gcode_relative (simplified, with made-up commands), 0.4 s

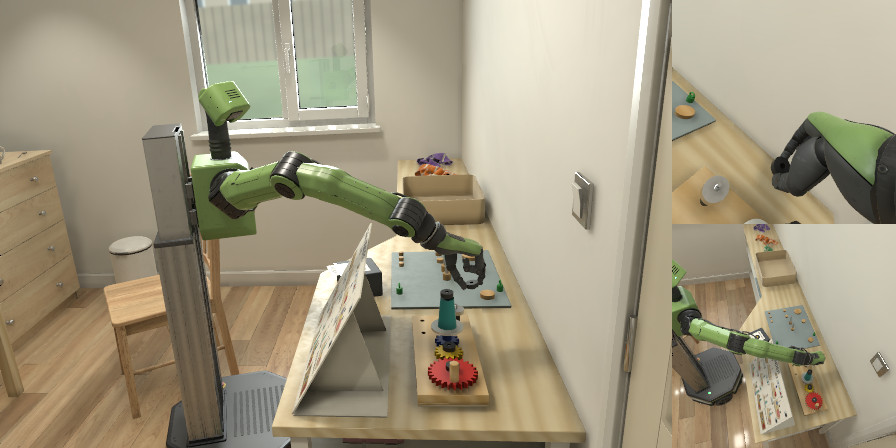R 594 -621 170, 20 -8 -98, 97 -11 21, 11, tips 15 30 124, 15 66 125, 6 46 63, -11 43 55. Base. Camera 119 -1747 737, 14 94 -32, 98 -17 -6

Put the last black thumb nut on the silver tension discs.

G91 G1 X-5.3 Y33.0 Z-42.1 A3.6 B8.0 C2.0 S0.0
